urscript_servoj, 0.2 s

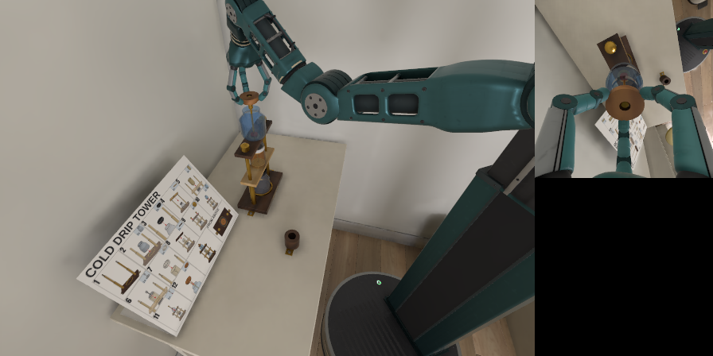R joints 58 65 66 -19 -96 -157, 370 -531 1137, 0 1 -100, -1 100 1, 52, tips 0 -32 152, 31 18 152, -30 17 152. Torso joints 698. Base. Camera 495 161 1474, -16 -70 -70, -96 28 -7
servoj([1.0138, 1.1429, 1.1449, -0.3345, -1.6704, -2.7362])
rq_move(166)
set_thumb([0.000, -0.032, 0.152])
set_index([0.031, 0.018, 0.152])
set_middle([-0.030, 0.017, 0.152])
set_torso([0.698])
set_base([0.000, 0.000, 0.0000])

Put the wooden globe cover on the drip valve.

servoj([1.0138, 1.1321, 1.1479, -0.3344, -1.6617, -2.7335])
rq_move(191)
set_thumb([0.000, -0.022, 0.149])
set_index([0.016, 0.012, 0.147])
set_middle([-0.015, 0.011, 0.147])
set_base([0.000, 0.000, 0.0002])
